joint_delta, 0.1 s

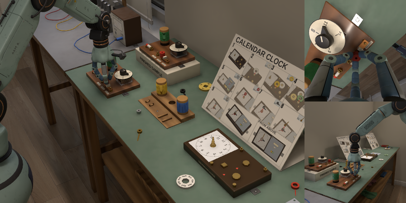R joints -27 34 90 -7 48 -155, 465 247 56, 0 -1 -100, -99 -10 1, 16, tips 0 -14 146, 16 9 147, -13 8 146. Torso joints 221. Camera -102 -1228 979, 38 74 -56, 87 -50 -6

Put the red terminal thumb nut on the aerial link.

R502499504502493782485t500510496i485492493m514492492
